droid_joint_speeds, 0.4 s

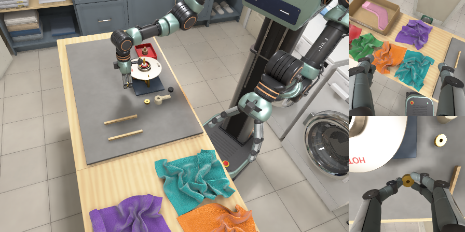R joints 26 15 66 14 -91 -73, 549 -362 89, 1 0 -100, 39 92 0, 14, tips 0 -16 145, 12 15 146, -12 15 146. L joints 24 0 113 0 -102 90, 603 239 349, 58 0 -82, 0 -100 0, 126, tips 0 75 145, 12 -74 147, -12 -74 147. Torso joints 861. Base. Camera 1025 380 933, -47 -41 -78, -72 69 7

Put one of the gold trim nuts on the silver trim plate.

[-0.26, 0.27, 0.67, 0.29, -0.40, -0.97, 1.00, 0.000, 0.000, 0.000, 0.000, 0.000, 0.000, 0.000, 0.000, 0.000, 0.00, 0.00, 0.00, 0.00, 0.00, 0.00, 0.00, 0.000, 0.000, 0.000, 0.000, 0.000, 0.000, 0.000, 0.000, 0.000, 0.000, 0.000, 0.000, 0.000]
